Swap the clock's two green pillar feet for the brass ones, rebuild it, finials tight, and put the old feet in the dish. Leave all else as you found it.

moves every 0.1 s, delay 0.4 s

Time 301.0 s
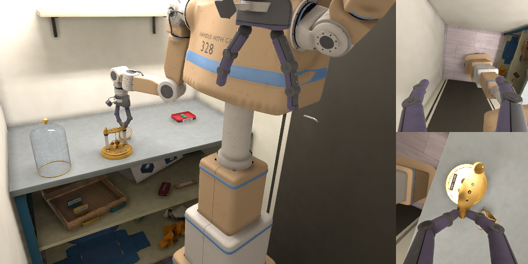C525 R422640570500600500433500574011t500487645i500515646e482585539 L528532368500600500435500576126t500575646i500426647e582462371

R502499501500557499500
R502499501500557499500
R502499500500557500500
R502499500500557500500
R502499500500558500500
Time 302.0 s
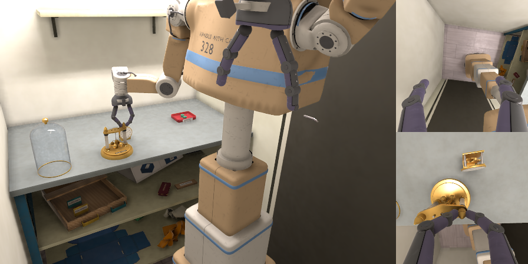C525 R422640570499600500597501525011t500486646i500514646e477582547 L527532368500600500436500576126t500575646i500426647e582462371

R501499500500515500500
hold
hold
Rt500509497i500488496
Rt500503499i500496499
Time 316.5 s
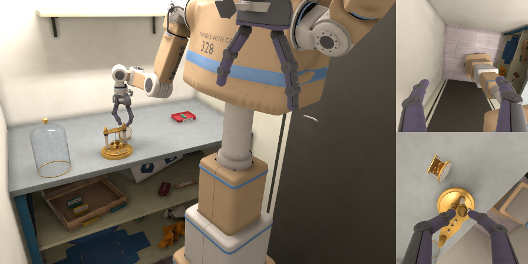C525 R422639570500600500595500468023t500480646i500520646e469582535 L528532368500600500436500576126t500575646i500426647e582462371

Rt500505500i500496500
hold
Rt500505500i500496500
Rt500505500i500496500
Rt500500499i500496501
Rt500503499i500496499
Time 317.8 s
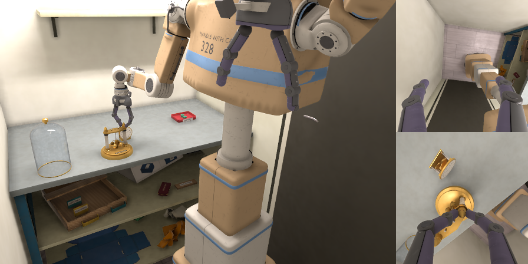C525 R422640570500600500595500470011t500486646i500514646e470582535 L527532368500600500436500576126t500575646i500426647e582462371

R502498500500557500500
R502499500500557499500
R502499500500558499500
R502498500500559500500
R502498500501559500500
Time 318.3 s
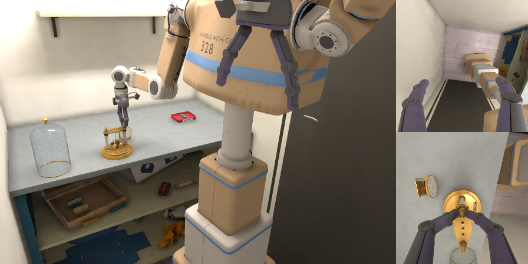C525 R422640570500600500536500407011t500486646i500514646e474583534 L527532368500600500436500576126t500575646i500426647e582462371

R502499500501557500500
R502499500500558500500
R502498500500558500500
R502498499500558500500
R502499500500556500500
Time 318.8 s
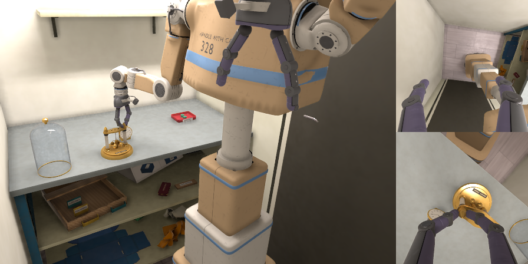C525 R422640570500600500439500421011t500487646i500514646e479584535 L527532368500600500436500576126t500575646i500426647e582462371

R501499500500556500500
R501498500500557500500
R501498500500558500500
R501499500500557500500t500515493i500476488
R501499500500557500500
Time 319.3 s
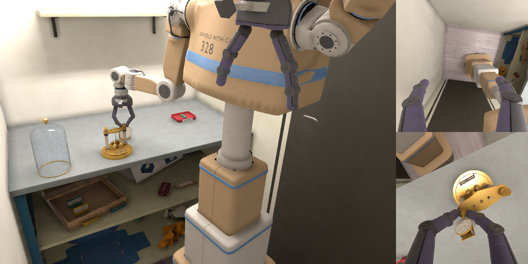C525 R422640570500600500401500511011t500487646i500514646e481585537 L528532368500600500436500576126t500575646i500426647e582462371

R501498500501557500500
R501498500500556499500
R501499500500557500500
R501499500500558500500
R502498500500557500500
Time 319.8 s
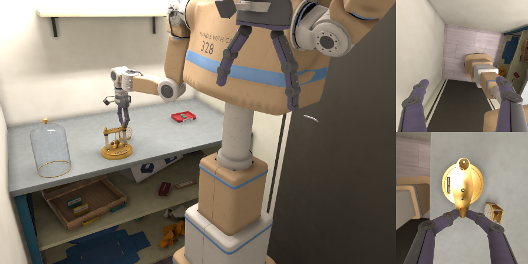C525 R422640570500600500458500591011t500487646i500514646e482585540 L528532368500600500435500576126t500575646i500426647e582462371

R501498501500558500500
R501499501500557499500
R501499501500556499500
R502498501500557500500
R502498501500558500500
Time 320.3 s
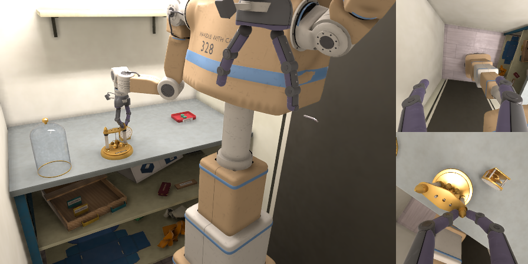C525 R422640570499600500557500582011t500487646i500514646e480584543 L527532368500600500436500576126t500575646i500426647e582462371

R502499500500557499500e496498504
R501499501500556499500i500478490e499499501
R502498500500553500500
R502498500500535500500e499499501
hold
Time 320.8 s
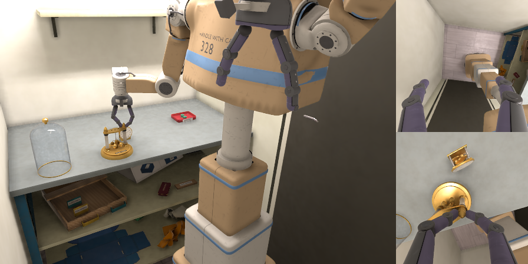C525 R422640570500600500600500495011t500486646i500513646e477582547 L527532368500600500436500576126t500575646i500426647e582462371

hold
hold
R501498500500504500500t500513495i500482492
R501498500500508500500t500511496i500486494
R501499500500510500500t500509496i500488495
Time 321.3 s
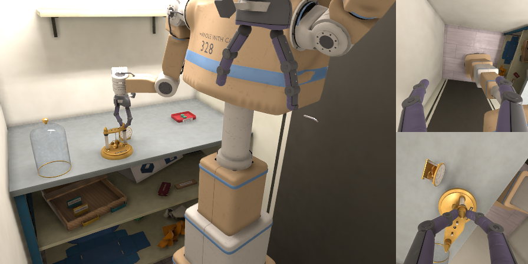C525 R422640570500600500584500446011t500486646i500513646e477582547 L527532368500600500436500576126t500575646i500426647e582461371

R502499500500510500500t500508497i500490496e501501499
R501498500500506500500t500507497i500491496
Rt500506498i500492497
hold
R502499500500500500500i500492497
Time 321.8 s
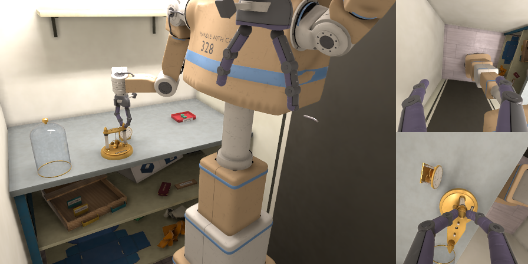C525 R422640570500600500577500436012t500486646i500514646e477582547 L528532368500600500436500576126t500575646i500426647e582462371

Rt500506498i500493497
hold
R501499500500503500500t500505498i500493498
R501499500500507500500i500494498
R501498500500510500500
R502498500500511500500
R502499501500508500500
R502499501500504500500
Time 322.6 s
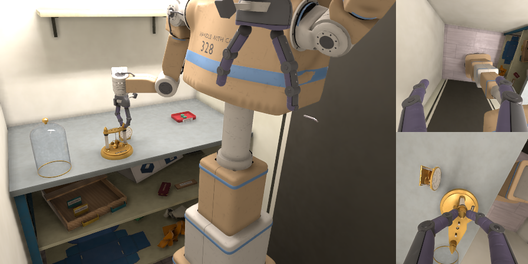C525 R422640570500600500574500432013t500485646i500515646e477582547 L527532368500600500436500576126t500575646i500426647e582462371

Ri500495498
R501498500t500504499
hold
Rt500502499i500497499
R501499500t500500499i500499500
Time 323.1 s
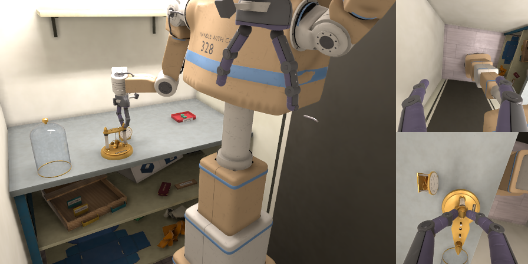C525 R422640570500600500564500423013t500485646i500515646e476582548 L528532368500600500436500576126t500575646i500426647e582462371

Rt500498500i500502500
Rt500496500i500504500
Rt500489500i500511500
Rt500484500i500515500
Rt500488500i500512500
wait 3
